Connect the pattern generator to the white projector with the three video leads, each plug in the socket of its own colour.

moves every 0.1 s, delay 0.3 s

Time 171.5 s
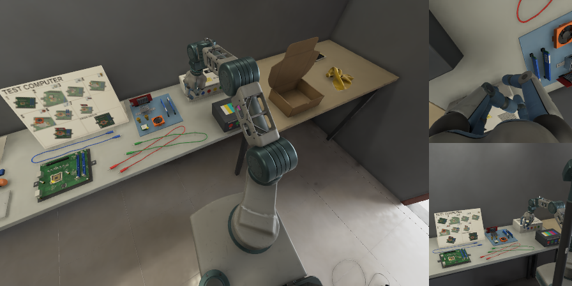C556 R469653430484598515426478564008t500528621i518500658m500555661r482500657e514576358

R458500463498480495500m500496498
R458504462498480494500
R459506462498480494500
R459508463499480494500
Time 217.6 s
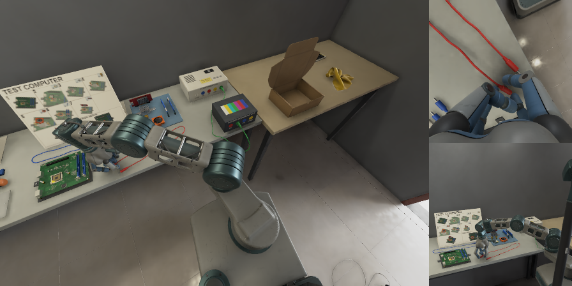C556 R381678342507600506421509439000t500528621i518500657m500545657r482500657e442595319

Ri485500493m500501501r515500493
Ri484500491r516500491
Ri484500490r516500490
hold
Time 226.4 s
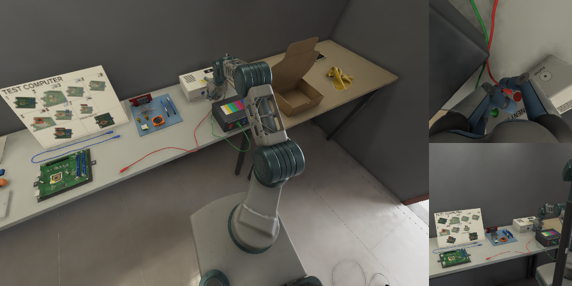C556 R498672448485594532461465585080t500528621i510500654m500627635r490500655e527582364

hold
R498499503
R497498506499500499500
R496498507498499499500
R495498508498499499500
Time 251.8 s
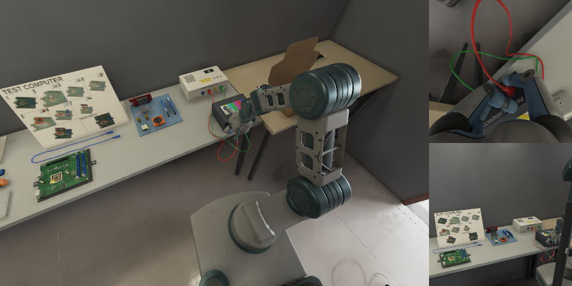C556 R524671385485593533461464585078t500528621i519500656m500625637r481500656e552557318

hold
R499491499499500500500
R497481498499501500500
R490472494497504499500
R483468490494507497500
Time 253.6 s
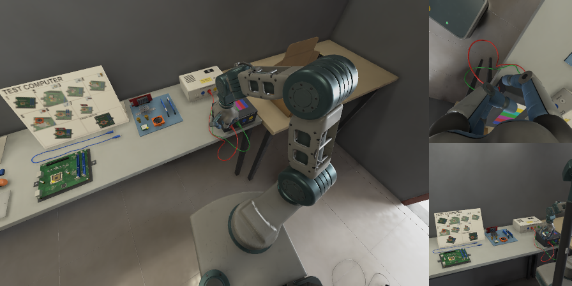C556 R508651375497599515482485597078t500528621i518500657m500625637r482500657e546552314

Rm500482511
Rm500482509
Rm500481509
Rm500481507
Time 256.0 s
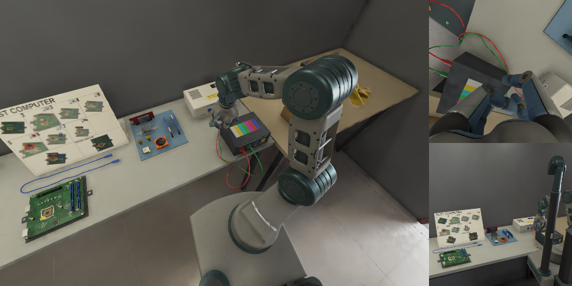C556 R508651375497599514481485597000t500528621i518500657m500546658r482500657e546552314

hold
R489500497499503500500
R476500495499507500500
R460499492498511500500
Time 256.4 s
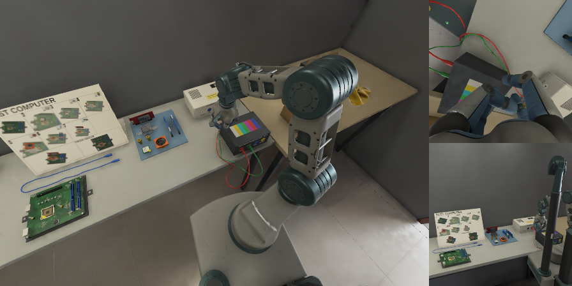C556 R508651375497599515481485597000t500528621i518500657m500546658r482500657e546552314

R450499490498514500500
R446499489497515500500
R445499488497515500500
R446498488497515500500
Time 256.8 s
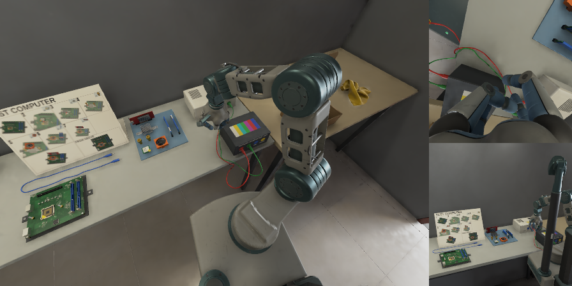C556 R496651373499599512493487599000t500528621i518500657m500546658r482500657e541553316

R446499488497515501500
R446499489498515501500
R446499489498515501500e463514509
R446499488497515501500e461516510
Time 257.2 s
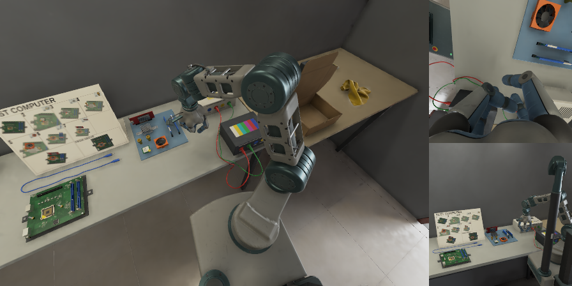C556 R473650368502600508516492598000t500528621i518500657m500546658r482500657e526556322

R446500488497515501500e463516508
R446502489498516502500
R446504489498516502500
R446506489498515502500
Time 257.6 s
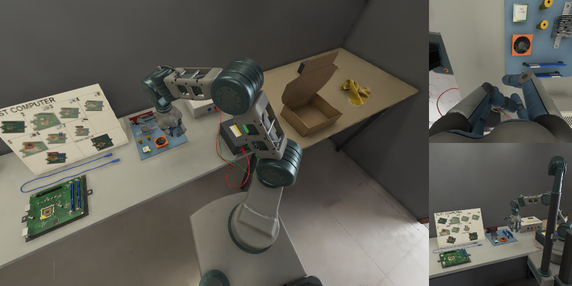C556 R450650363502600504537496593000t500528621i518500657m500546658r482500657e510561326

R446507489498515502500
R447508488498515502500
R447509488498515503500
R447509488498515503500
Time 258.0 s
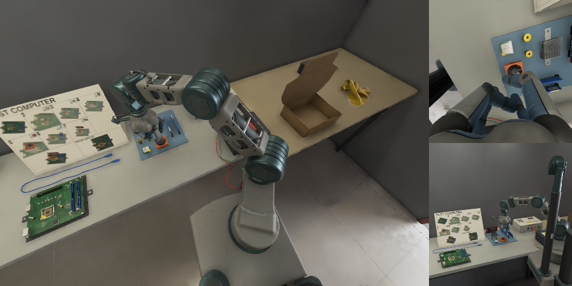C556 R427652359501600500557499582000t500528621i518500657m500546658r482500657e492568330

R447509489499515503500e459522499
R447509489499515503500e458524498
R447509489499515503500
R448511489499515503500
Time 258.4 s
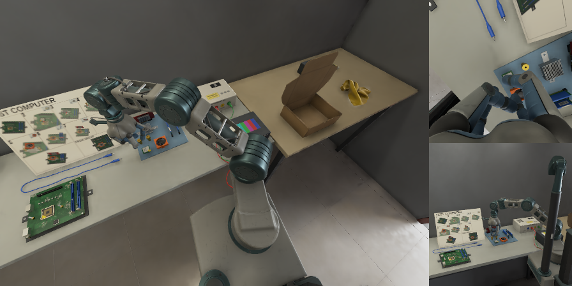C556 R404655354498600497574503567000t500528621i518500657m500546658r482500657e474576331

R450516488499514503500
R459522491499512503500
R471527494500508502500
R485525498500504502500
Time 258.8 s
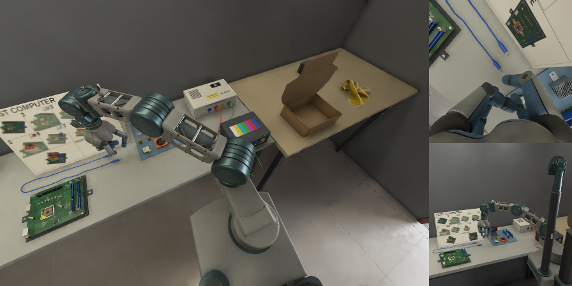C556 R381660349494600496587507549000t500528621i518500657m500546658r482500657e455586330

R494519500500502502500
R500510502
R500504501
R500501500
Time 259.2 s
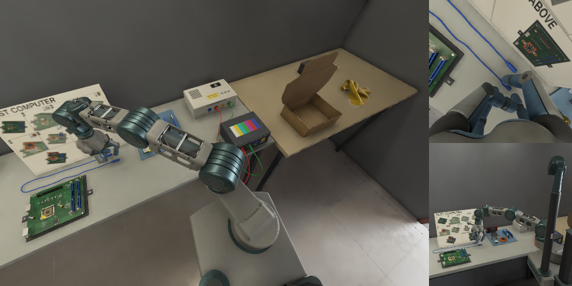C556 R371670347492600496591509540000t500528621i518500657m500545658r482500657e444595327

hold
hold
hold
R503502499e504501501
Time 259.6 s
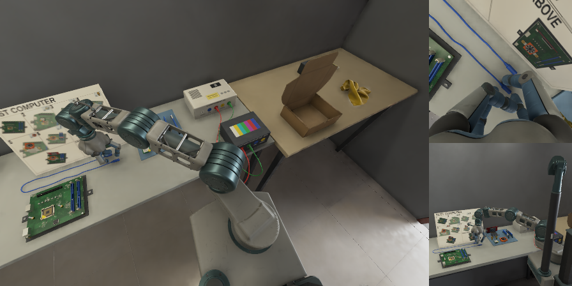C556 R370672347491600496591510539000t500528621i518500657m500545658r482500657e444596327

R507504498e506500502
R509506498500500499500
R508506498
R505508498500499500500
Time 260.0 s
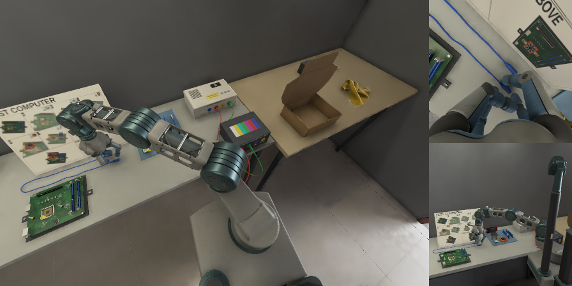C556 R371673347491600496591510540000t500528621i518500657m500545658r482500657e444596327

R503508499
R502507500
R501506500
hold
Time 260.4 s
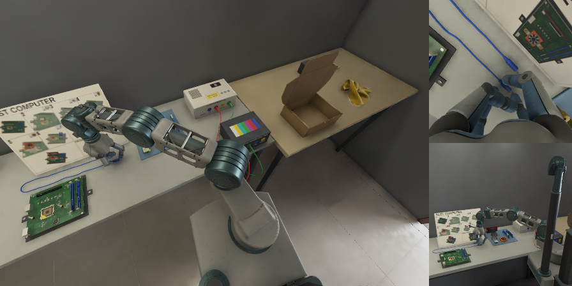C556 R374675346491600496591509540000t500528621i518500657m500545658r482500657e447595328

Rm500499500
hold
hold
Ri498500500r502500500
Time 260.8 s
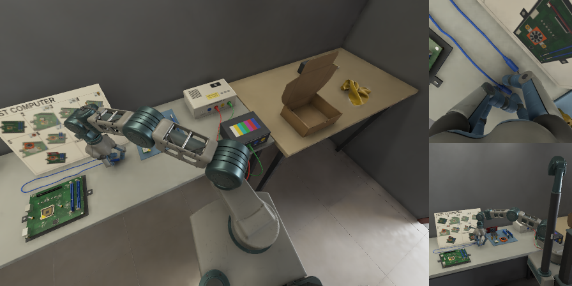C556 R374677346492600496591509540000t500528621i518500657m500545657r482500657e447596328

Ri484500492r516500493
Ri484500492r516500492
Ri484500492r516500492
Ri484500490r516500490
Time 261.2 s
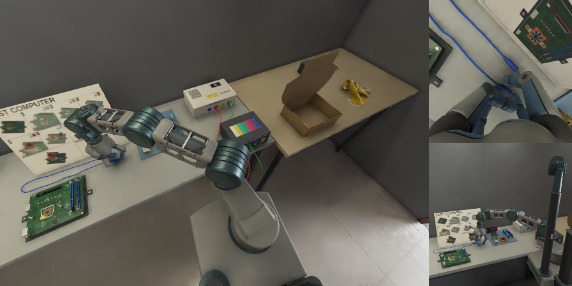C556 R374677346492600496591509540000t500528621i517500657m500545657r483500657e447596328

hold
Rm500501500
Rr516500490
hold
hold
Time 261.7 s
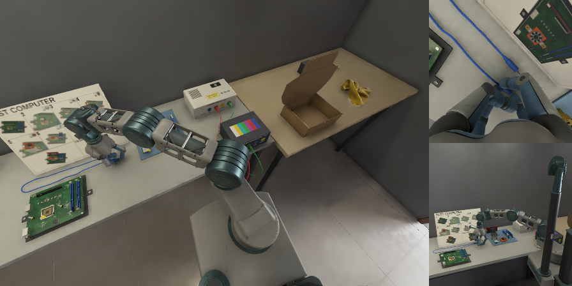C556 R374677346492600496591509540000t500528621i510500654m500546657r490500655e447596328

R501490500500499499500
R503479499501497499500
R508470499502493497500
R513466500503488495500
R515469500504485494500e504491493
R516475499504485493500m500499500e503490489
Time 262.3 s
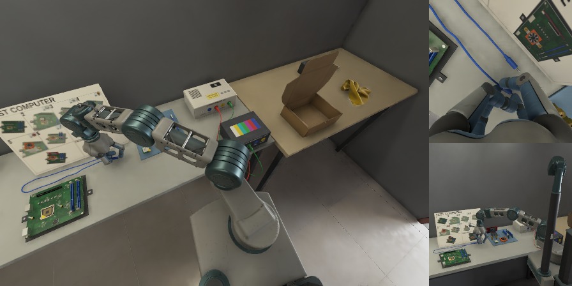C556 R375672346493600497590508543000t500528621i510500654m500546657r490500655e447594327

R517479499504485493500e501485485
R516481498505485494500e498480482
R515484498505486495500
R514486499505488495500
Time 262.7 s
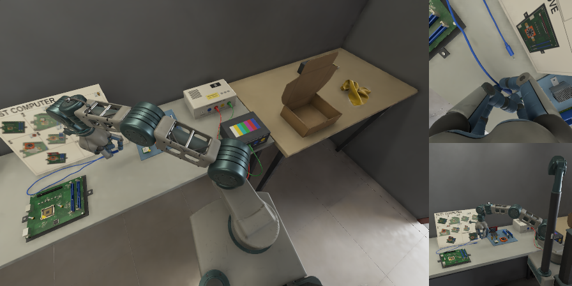C556 R382660346502600501579498561000t500528621i510500654m500546657r490500655e449589324

R511490500504491496500
R507493499503493497500
R505497500
R502499500501499499500
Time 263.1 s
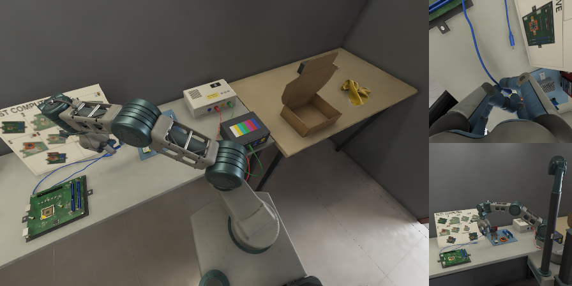C556 R388653346507599508566489575000t500528621i510500654m500545657r490500655e450581318

hold
R500500500
Rm500513500
Rm500519501
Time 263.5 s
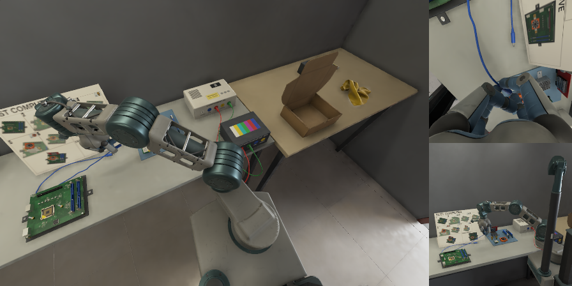C556 R389652346509599511562486577000t500528621i510500654m500545657r490500655e449577315

Rm500519501
Rm500519499
Rm500519498
Rm500519497
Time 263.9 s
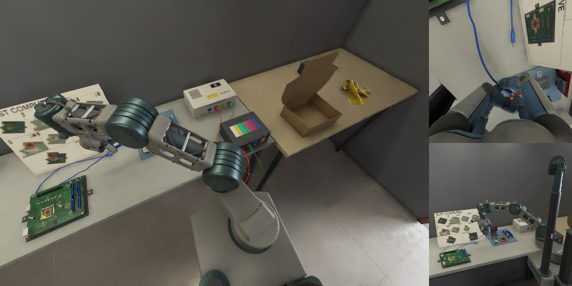C556 R389652346509599511562486577011t500528621i510500654m500558658r490500655e449577315

Rm500519495
Rm500519494
Rm500519493
Rm500514495
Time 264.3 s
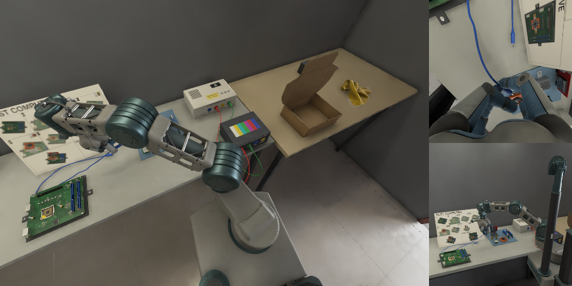C556 R389652346509599511562486577033t500528621i510500654m500580656r490500655e449577315

Rm500511496
hold
hold
Rm500501502
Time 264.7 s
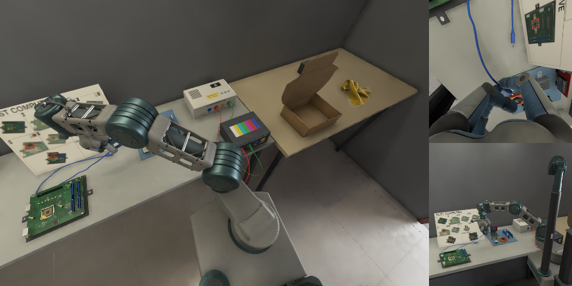C556 R389652346509599511562486577053t500528621i510500654m500600649r490500655e449577315

Rm500507497
Rm500508496
Rm500510494
hold
Rm500506497
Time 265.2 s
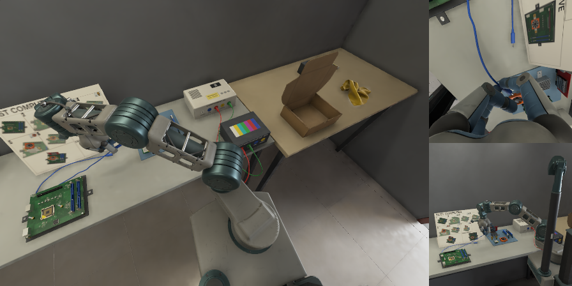C556 R389652346509599511562486577060t500528621i510500654m500606648r490500655e449577315

Rm500506497
Rm500506496
hold
hold
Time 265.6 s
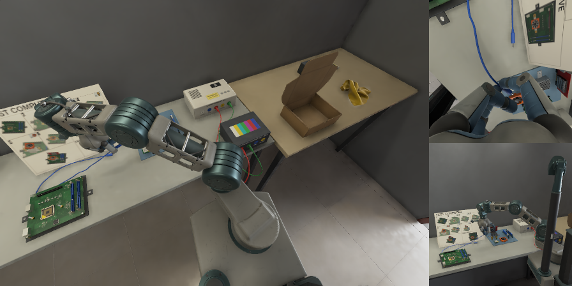C556 R389652346509599511562486577069t500528621i510500654m500616643r490500655e449577315

R510495499
R522489498
R537481499499499501500
R547478498498498501500
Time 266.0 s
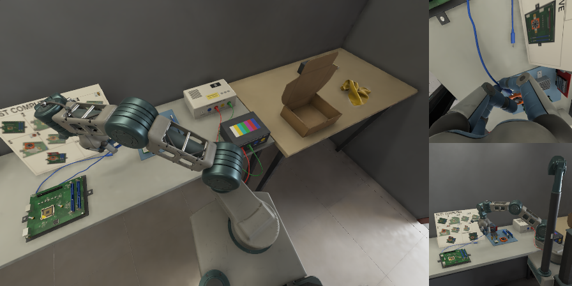C556 R389652346509599511562486577075t500528621i510500654m500622639r490500655e449577315

R552477499498498501500
R553479499498498501500
R554484500498497500500
R556488502499496500500
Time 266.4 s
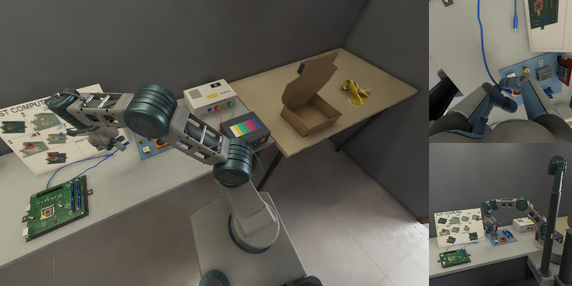C556 R403646345508599511561487578075t500528621i510500654m500621639r490500655e465568317

R557493505499496499500
R556498506499495499500
R555503507499494499500
R555505508499494500500
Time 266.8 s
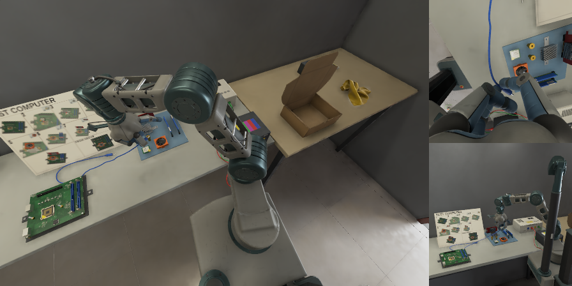C556 R426639344505599510558489581075t500528621i510500654m500621639r490500655e489557318

R556506509499494500500
R556506509500494499500
R555506508500493499500
R555506507500493499500
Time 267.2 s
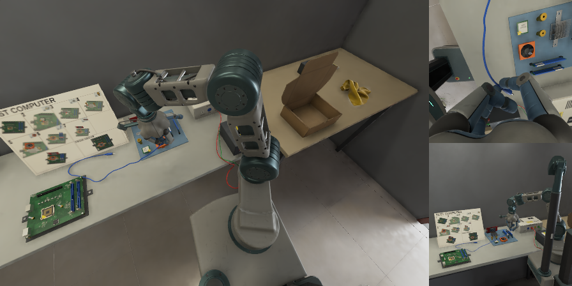C556 R449639347505599510551489586075t500528621i510500654m500621639r490500655e510551317

R555507507500492499500
R555507506501490499500
R555507504502488499500
R556507503502487499500
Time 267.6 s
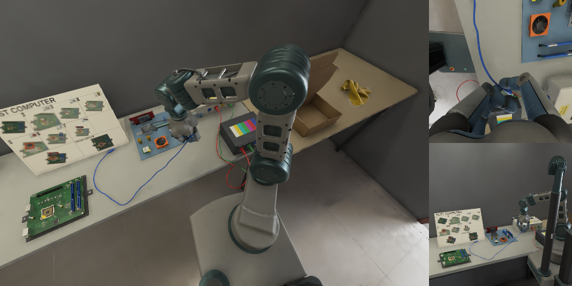C556 R473642350504599510542489590075t500528621i510500654m500621639r490500655e529548314

R556508502502486499500
R555508501503484499500
R555508500503483499500
R555508500503483499500
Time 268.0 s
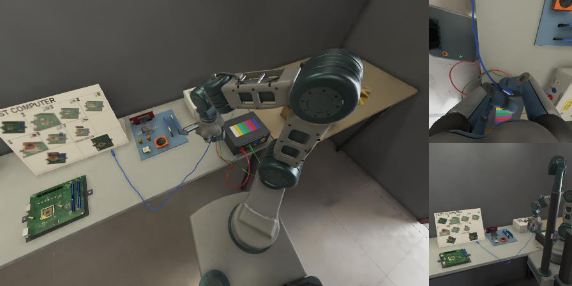C556 R497645352503599513526487596075t500528621i510500654m500621639r490500655e546547306

R555510500504483499500e522500467
R553512498506483500500e517499467
R548515496507483500500e511498469
R545518493508483501500e506500472
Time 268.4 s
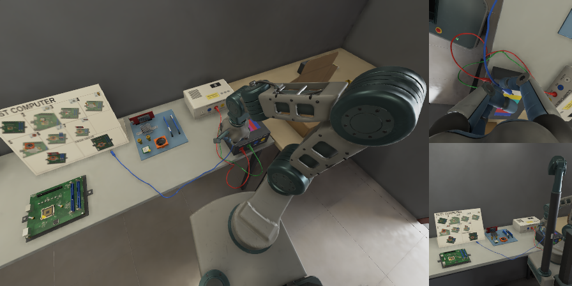C556 R520649352500598518502482598075t500528621i510500654m500621639r490500655e561547294

R543522492509482502500e503502475
R539523493509484503500e503503486
R531527498507488503500e503506503
R525531500505492502500e504510516
